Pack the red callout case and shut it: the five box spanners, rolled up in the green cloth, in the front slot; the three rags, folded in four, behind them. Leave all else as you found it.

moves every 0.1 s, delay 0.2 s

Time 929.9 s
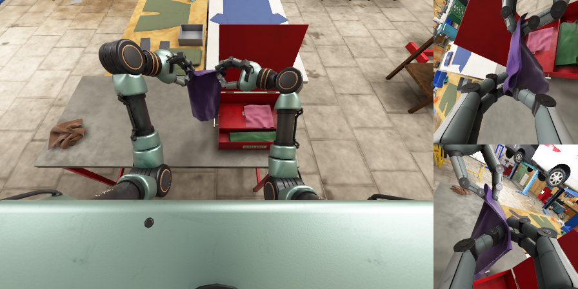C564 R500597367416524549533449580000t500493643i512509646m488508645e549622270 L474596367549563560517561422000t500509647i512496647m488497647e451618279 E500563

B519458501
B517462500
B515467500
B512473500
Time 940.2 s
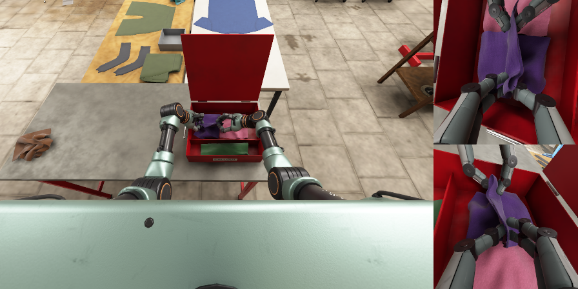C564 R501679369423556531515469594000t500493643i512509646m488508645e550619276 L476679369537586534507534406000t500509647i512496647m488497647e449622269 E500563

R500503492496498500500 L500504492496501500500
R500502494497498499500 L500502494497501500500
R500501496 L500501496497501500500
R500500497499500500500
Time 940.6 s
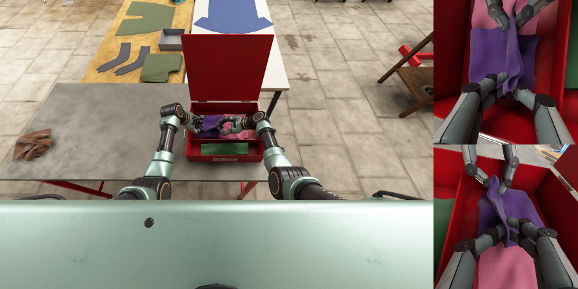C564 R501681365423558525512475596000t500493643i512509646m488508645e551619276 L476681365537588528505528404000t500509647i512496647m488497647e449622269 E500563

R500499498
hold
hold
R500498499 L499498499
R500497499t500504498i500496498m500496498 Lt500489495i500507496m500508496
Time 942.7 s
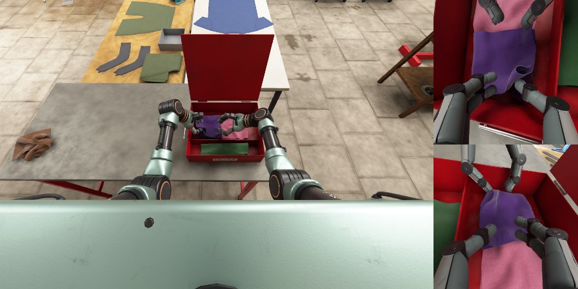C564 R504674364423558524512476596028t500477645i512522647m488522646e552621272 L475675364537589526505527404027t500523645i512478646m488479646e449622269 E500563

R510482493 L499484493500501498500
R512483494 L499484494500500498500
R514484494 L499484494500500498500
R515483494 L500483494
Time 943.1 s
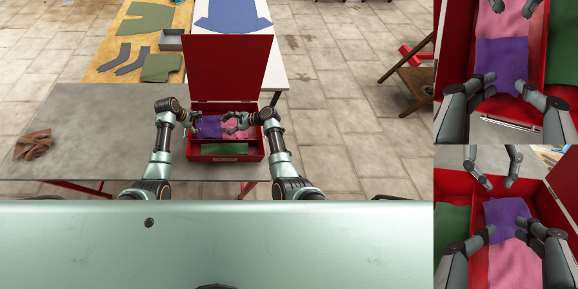C564 R508667361423559524512476596028t500477645i512522647m488522646e554623267 L475669362540588526505526404027t500523645i512478646m488478646e449623267 E500563

R515485495 L500484495500501499500
R513487497 L500486497
R510490499 L500489498
R507493499 L500492499
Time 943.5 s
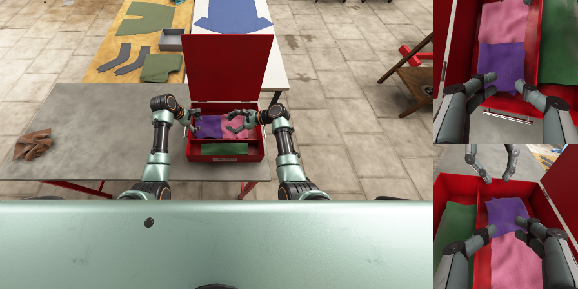C564 R514661360423558524512476596028t500477645i512522647m488522646e559624266 L475662360542587526504526404027t500523645i512478646m488478646e449624266 E500563

R504496499
hold
hold
hold
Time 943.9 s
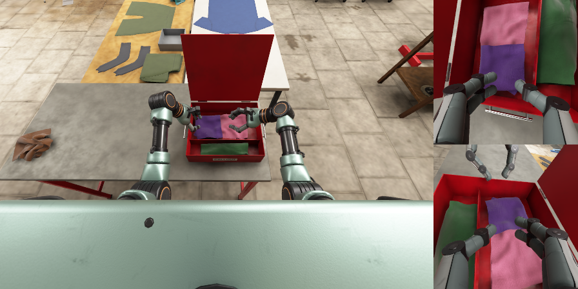C564 R517659359422558524512476596028t500477645i512522647m488522646e560624265 L475661360542587526504526404027t500523645i512478646m488478646e449623266 E500563

R500495498501500499500t500494500i500506500m500506500 L499495498501500500500t500506500i500494500m500494500
R502491497503500497500 L498491496502500500500
R504487495504501496500 L496488494503500501500m500495500
R505485493504502495500 L494485493504501501500
R507484491504502494500 L492484491505501502500
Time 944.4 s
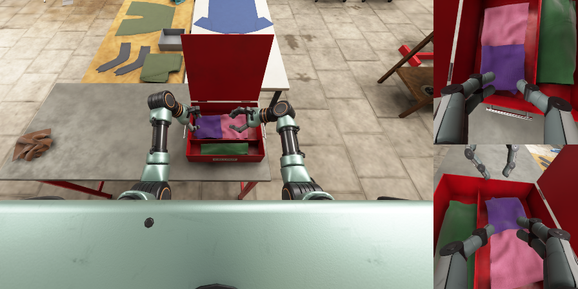C564 R517657359424560526512473596037t500472645i512527647m488527646e560625263 L474658359541587527504528404037t500528645i512474646m488474646e449624264 E500563

R509485490505501494500 L491485490505500502500
R511486490505501494500 L491486490505500503500
R511487489504501495500 L490487490505500504500
R512488488504501495500 L489488488505499504500
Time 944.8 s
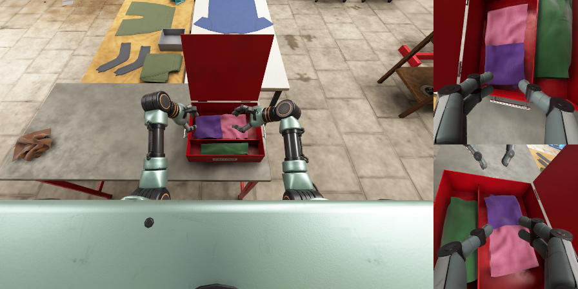C564 R521651356430564532511466593040t500471645i512528647m488528646e562627258 L471652356539586533503535406039t500529645i512473646m488472646e449626260 E500563

R513490487505502494500 L488490487505500503500
R513491486505502493500 L487492486505500503500
R513493486506502493500 L486493486505500503500
R515495485508502491500 L485494485508500504500
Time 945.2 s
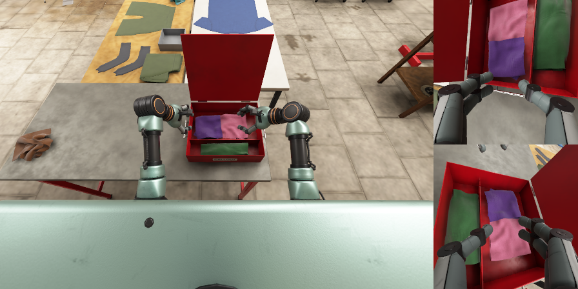C564 R527647351437568538511459590040t500471645i512528647m488528646e564628251 L466648351535585540501542409039t500529645i512472646m488472646e447627253 E500563

R516495483510503488500 L484494484510500505500
R518494481511503487500 L482495481511500506500
R520495480511503486500 L480495479511500506500
R523497479510504486500 L479496478511500505500
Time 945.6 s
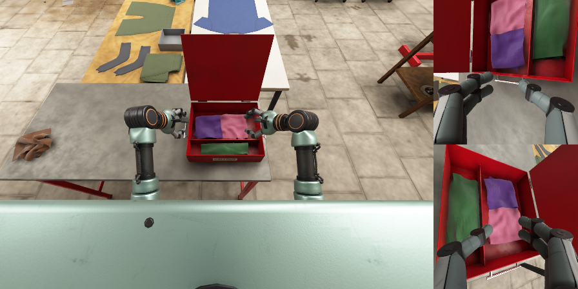C564 R534644345450571549507446584040t500471645i512528647m488528646e567629239 L459645345529581550498553415039t500529645i512472646m488472646e443629241 E500563

R524497477510504487500 L477496478511500505500
R525497476511503487500 L475497477511500506500
R527498475511503487500 L475498475511500506500
R526498476510504488500 L476498476510500505500
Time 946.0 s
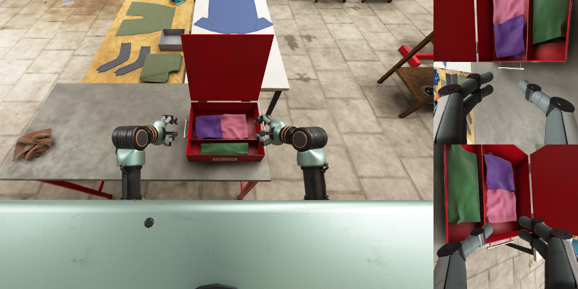C563 R544643336467571563498433574040t500471645i512528647m488528646e573626222 L449643337523574563493566425039t500529645i512472646m488472646e430628223 E500563

R523499479509503489500 L479498479509500505500
R516499484506502492500 L484499484506500504500
R512500489504502495500 L489500489504500502500
R507500495502501497500 L495500495
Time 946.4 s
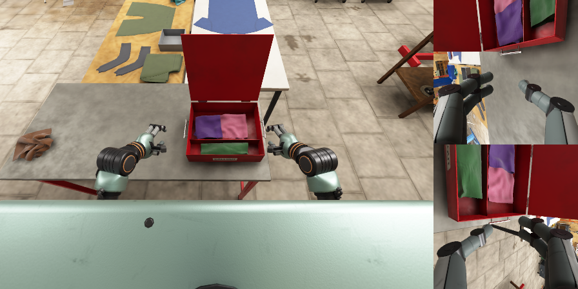C563 R555643328481566573489425565040t500471645i512528647m488528646e583619208 L440643328517566573487575435039t500529645i512472646m488472646e411619209 E500563

L499500499
hold
hold
hold
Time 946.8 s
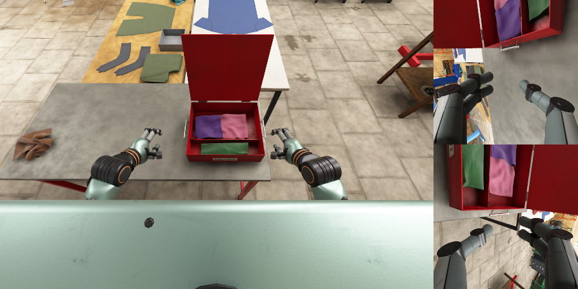C563 R558642325485564575487423563040t500471645i512528647m488528646e585617205 L438643326517564575487576437039t500529645i512472646m488472646e407616207 E500563

hold
R500500500
hold
R501500500
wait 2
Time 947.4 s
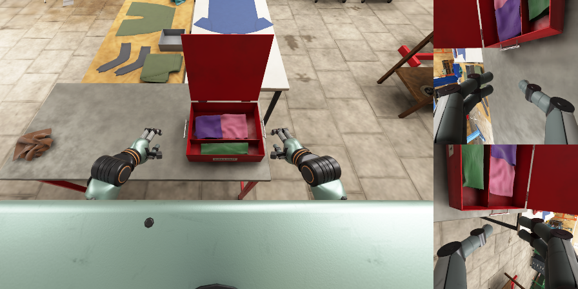C563 R558643325485564575487423563040t500471645i512528647m488528646e585617205 L438643326517565575487576437039t500529645i512472646m488472646e407616207 E500563

hold
B500502500
B500509499
B500519498
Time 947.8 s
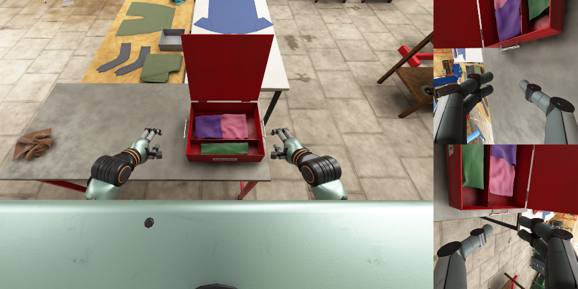C563 R558643325485564575487423563040t500471645i512528647m488528646e585617205 L437643326517565575487576437039t500529645i512472646m488472646e406616207 E500563

L497500500501500500500 B500530498
B499540497
L493501499 B499548496
B499556496
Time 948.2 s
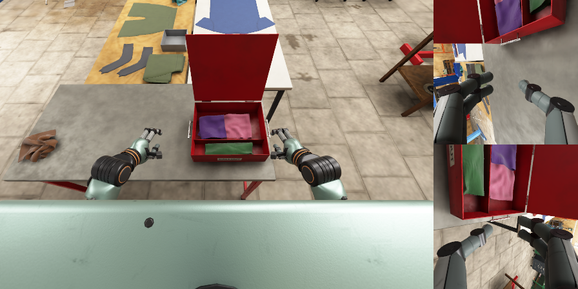C563 R557643325484564575487423563040t500471645i512528647m488528646e583617205 L437642326516564575486577438039t500529645i512472646m488472646e405616206 E500563

B499560496
B499564495
B499567495
B499566495
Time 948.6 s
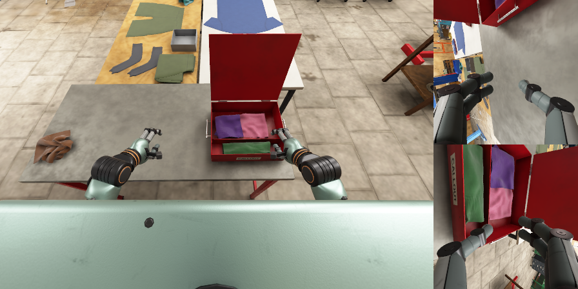C563 R558643325484564575487423563040t500471645i512528647m488528646e585617205 L437642326516564575486577438039t500529645i512472646m488472646e406616206 E500563

B499566495
B499564495
B499560495
B499554496
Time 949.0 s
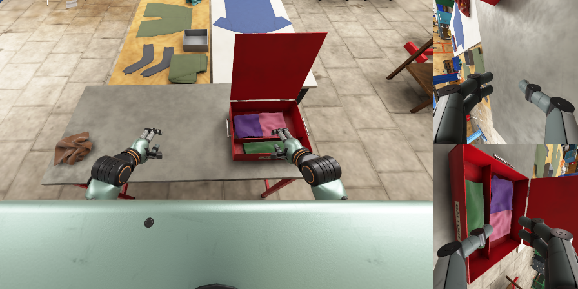C563 R558643325485564575487423563040t500471645i512528647m488528646e586617205 L438643326517564575487577438039t500529645i512472646m488472646e408616206 E500563

B499546497
B499537497
B499529497
B500518499
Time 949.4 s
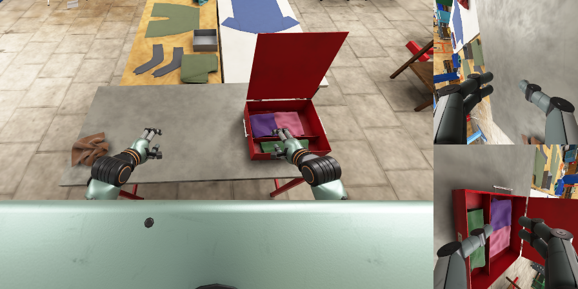C563 R558642325485564575487423563040t500471645i512528647m488528646e587617205 L438643326517564575487577438039t500529645i512472646m488472646e408616206 E500563

B500509500
B500505500
B500509500
B500518501
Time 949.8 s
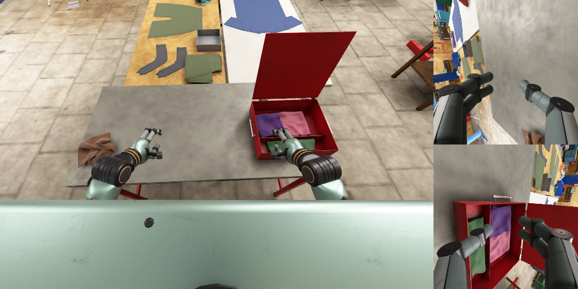C563 R558643325485564575487423563040t500471645i512528647m488528646e586617205 L438643326517564575487577438039t500529645i512472646m488472646e408616206 E500563

B500527501
B499536501
B499544502
B499551503
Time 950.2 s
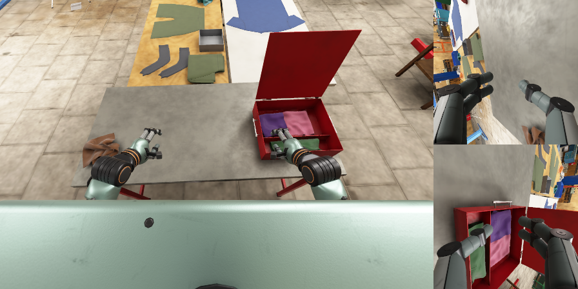C563 R557643325484564575487423563040t500471645i512528647m488528646e583617205 L437642326516564575486577437039t500529645i512472646m488472646e405616206 E500563

B500554503
B500559503
B500563503
B499567503
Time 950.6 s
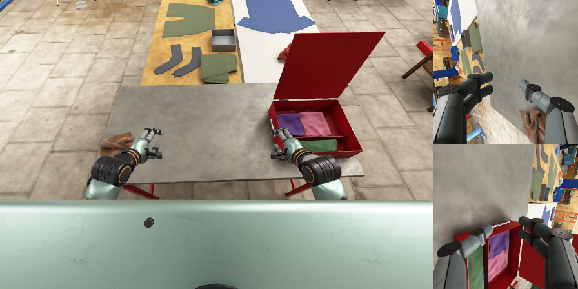C563 R558643325485564575487423563040t500471645i512528647m488528646e585617206 L437642326516564575486577438039t500529645i512472646m488472646e406616207 E500563

B499570503
B499571503
B499571503
B499570503
